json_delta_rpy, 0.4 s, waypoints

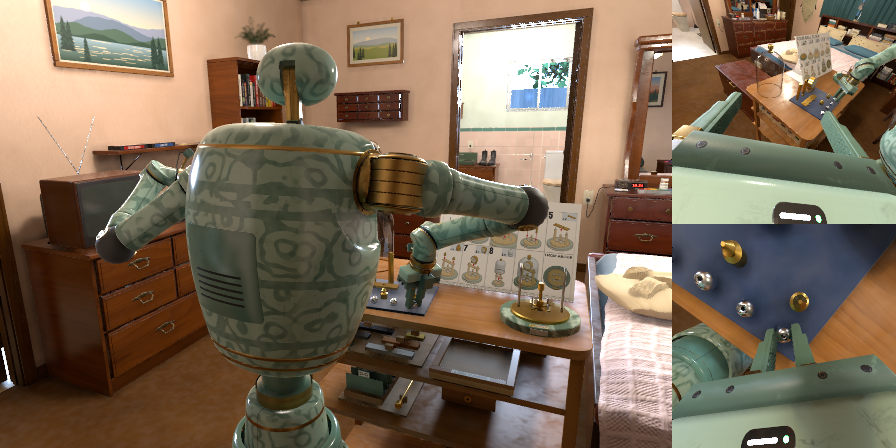R 436 -102 25, 14 24 -96, 87 -49 0, 22. L 277 454 331, 77 -59 -26, -63 -77 -11, 110. Base. Camera -656 -623 537, 79 57 -23, 58 -82 -2

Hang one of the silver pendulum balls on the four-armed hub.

{"right": {"position": {"x": 0.0, "y": 0.0, "z": 10.0}, "rotation": {"roll": 0.1, "pitch": -0.2, "yaw": -0.1}, "grip": 0.00}, "left": {"position": {"x": 0.1, "y": -0.2, "z": -0.3}}, "base": {"forward": 0.0, "left": 0.2, "turn_left": 0.0}}
